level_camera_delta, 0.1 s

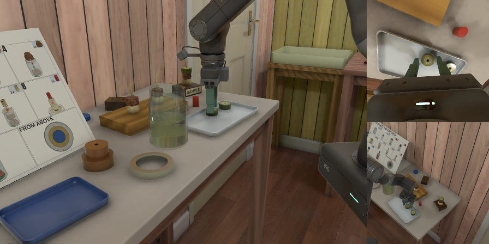R 77 311 906, 0 100 0, 23 0 97, 46. Camera 340, -1 37 93, 100 2 0

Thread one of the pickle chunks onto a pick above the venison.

R500508500500500500500
